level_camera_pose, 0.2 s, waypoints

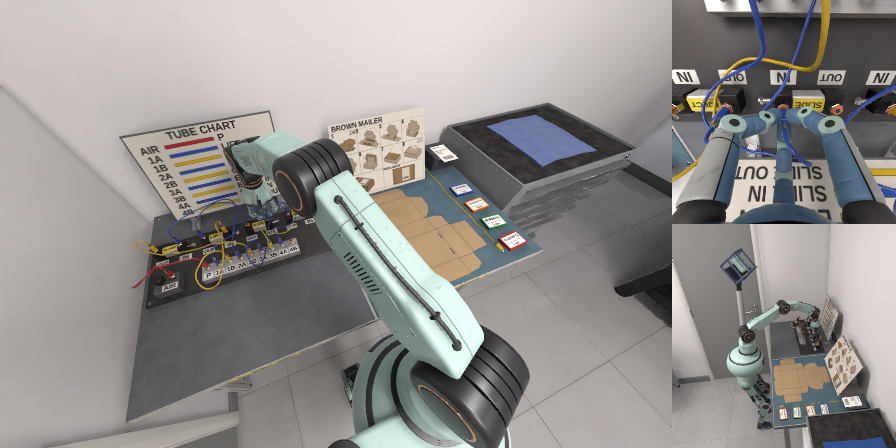R -257 628 517, -1 100 1, -99 -1 16, 6, tips 0 -11 146, 9 5 146, -9 5 146. Base. Head -20 53. Camera 709, 0 80 60, 100 0 0
R436657379499600501401499516006t500500500i500500500m500500500 B500500500 E500500

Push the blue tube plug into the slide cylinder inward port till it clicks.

R436659379499600500401499516039t500530477i463479463m538478462
